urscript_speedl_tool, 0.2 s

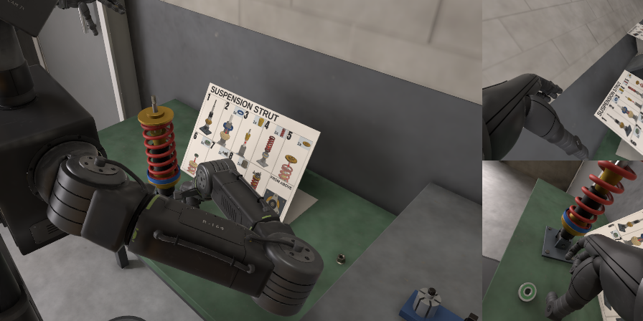R -128 697 729, -17 98 -7, -40 0 92, 37, tips 13 5 95, 13 74 96, 5 37 62, -8 34 56, -18 33 50. L -377 373 1167, 59 81 -8, -81 57 -13, 81, tips 13 10 103, 18 -89 104, 3 -90 105, -11 -90 102, -24 -88 86. Base. Camera 835, 0 59 80, 100 0 0

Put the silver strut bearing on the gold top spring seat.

speedl(in_tool([-0.028, -0.001, 0.156, -0.01, -0.02, -0.01]), a=5) # right
rq_move(136) # right
set_thumb([0.000, 0.000, 0.000]) # right
set_index([0.000, 0.000, 0.000]) # right
set_middle([0.000, 0.000, 0.000]) # right
set_ring([0.000, 0.000, 0.000]) # right
set_little([0.000, 0.000, 0.000]) # right
speedl(in_tool([0.000, 0.000, 0.000, 0.00, 0.00, 0.00]), a=5) # left
rq_move(0) # left
set_thumb([0.000, 0.000, 0.000]) # left
set_index([0.000, 0.000, 0.000]) # left
set_middle([0.000, 0.000, 0.000]) # left
set_ring([0.000, 0.000, 0.000]) # left
set_little([0.000, 0.000, 0.000]) # left
set_base([0.000, 0.000, 0.00])
